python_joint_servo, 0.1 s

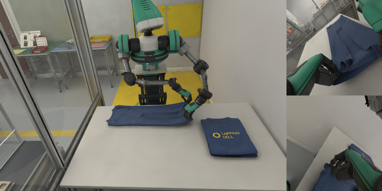R joints 46 -4 -87 81 41 -48 7, 277 271 73, 0 6 -100, 18 98 6, 0, tips 15 48 120, 27 54 125, 3 57 125, -13 52 121, -28 54 109. L joints 36 42 -37 71 88 -78 -83, 475 251 75, 1 0 -100, -1 100 0, 0, tips 19 -42 123, 23 -57 126, 4 -56 125, -13 -50 122, -28 -51 109. Torso joints 372. Base. Camera 1578 -23 977, -85 -4 -53, 1 100 -8
right.servo_j([0.809, -0.072, -1.527, 1.412, 0.715, -0.836, 0.117])
right.gripper.move(0.000)
right.move_thumb(0.015, 0.048, 0.120)
right.move_index(0.027, 0.054, 0.125)
right.move_middle(0.003, 0.057, 0.125)
right.move_ring(-0.013, 0.052, 0.121)
right.move_little(-0.028, 0.054, 0.109)
left.servo_j([0.620, 0.728, -0.651, 1.240, 1.537, -1.356, -1.446])
left.gripper.move(0.000)
left.move_thumb(0.019, -0.042, 0.123)
left.move_index(0.023, -0.057, 0.126)
left.move_middle(0.004, -0.056, 0.125)
left.move_ring(-0.013, -0.050, 0.122)
left.move_little(-0.028, -0.051, 0.109)
torso.move(0.372)
base.move(0.000, 0.000, 0.000)

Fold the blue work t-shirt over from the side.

right.servo_j([0.836, -0.054, -1.523, 1.470, 0.715, -0.857, 0.151])
right.move_thumb(0.020, 0.072, 0.106)
right.move_index(0.020, 0.039, 0.118)
right.move_middle(0.004, 0.046, 0.120)
right.move_ring(-0.013, 0.051, 0.121)
right.move_little(-0.028, 0.053, 0.109)
left.servo_j([0.629, 0.749, -0.642, 1.288, 1.546, -1.379, -1.406])
left.move_thumb(0.020, -0.073, 0.105)
left.move_index(0.019, -0.034, 0.116)
left.move_middle(0.005, -0.045, 0.120)
left.move_ring(-0.012, -0.050, 0.122)
